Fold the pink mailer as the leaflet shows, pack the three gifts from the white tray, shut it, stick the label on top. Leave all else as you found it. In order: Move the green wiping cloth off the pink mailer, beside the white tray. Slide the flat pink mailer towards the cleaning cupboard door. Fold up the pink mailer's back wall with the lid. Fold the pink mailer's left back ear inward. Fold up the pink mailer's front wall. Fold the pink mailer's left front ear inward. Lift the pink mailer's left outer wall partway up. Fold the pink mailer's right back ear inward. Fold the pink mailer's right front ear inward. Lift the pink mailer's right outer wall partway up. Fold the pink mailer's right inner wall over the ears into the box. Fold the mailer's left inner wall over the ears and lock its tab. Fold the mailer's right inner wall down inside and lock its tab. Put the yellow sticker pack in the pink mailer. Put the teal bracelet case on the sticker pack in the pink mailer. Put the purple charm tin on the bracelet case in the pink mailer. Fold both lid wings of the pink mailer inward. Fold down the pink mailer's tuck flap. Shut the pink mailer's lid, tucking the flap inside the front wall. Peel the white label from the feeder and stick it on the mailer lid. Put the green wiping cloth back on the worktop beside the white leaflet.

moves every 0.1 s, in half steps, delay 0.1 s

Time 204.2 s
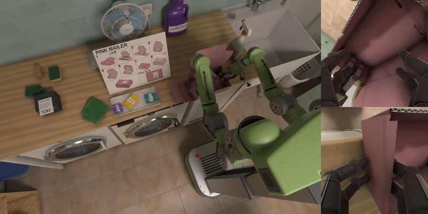C568 R613769413456590492415456471010t519482645i518508643m482508645r482484645e668721346 L581751401538591517418525552087t519551646i518448647m482448647r482551647e576719320

L523500508519528490500
L523500508519528490500
L523500508520528490500
L523500508520528490500
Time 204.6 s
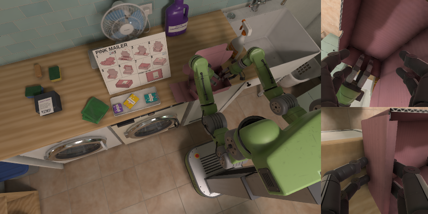C568 R613769413456590492415456471010t519482645i518508643m482508645r482484645e668721346 L586751403549585519434522572087t519551646i518448647m482448647r482551647e576722320

L523500508522526491500
L523500508522526491500
L525500507522526491500
L525498509522524491500
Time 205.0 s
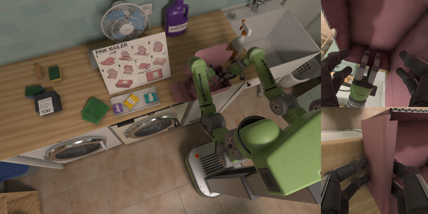C568 R613769413456590492415456471010t519482645i518508643m482508645r482484645e668721346 L592751405559578521452513587087t519551646i518448647m482448647r482551647e575725321

L526500509522520493500
L538500511517514495500
L552500516510508497500
L553498517
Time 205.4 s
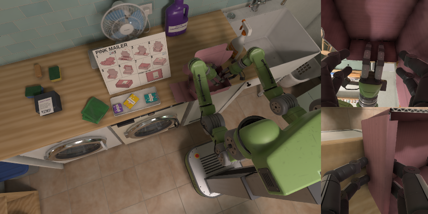C568 R613769413456590492415456471010t519482645i518508643m482508645r482484645e668721346 L598751408566571523466501594087t519551646i518448647m482448647r482551647e576727322

L548498515
L540500512
L537500511
L535498510
